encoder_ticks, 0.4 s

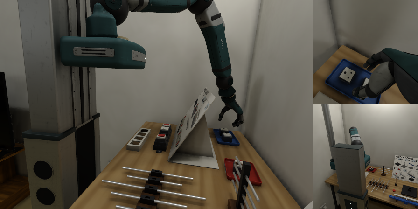R joints -32 70 85 -2 45, 559 357 859, -23 36 -90, 96 -6 -27, 60, tips 15 9 124, 21 84 125, 4 84 125. Torso joints 812. Base. Camera 282 -553 1115, -11 97 -21, 99 12 5
1680,2841,3017,2020,2562,60,15,9,124,21,84,125,4,84,125,812,0,0,2048

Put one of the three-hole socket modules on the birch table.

1645,2901,2921,2042,2601,60,15,9,124,21,85,125,4,85,125,812,0,0,2048
